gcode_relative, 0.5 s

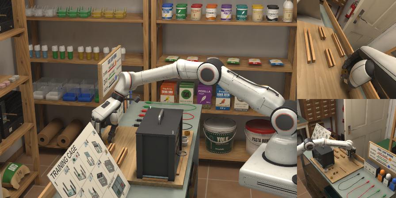R 828 186 42, 0 0 -100, 46 89 0, 15, tips 22 49 175, 34 86 177, 9 85 177, -14 57 87, -30 57 78. Base. Camera -323 1701 889, 49 -81 -32, -86 -52 -1

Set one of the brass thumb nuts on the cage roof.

G91 G1 X0.0 Y0.3 Z11.1 A0.0 B0.0 C0.0 S0.2
M100 (thumb) -1.0 0.7 -0.2
M100 (ring) -0.6 1.0 -4.0
M100 (little) -1.2 2.0 -5.4
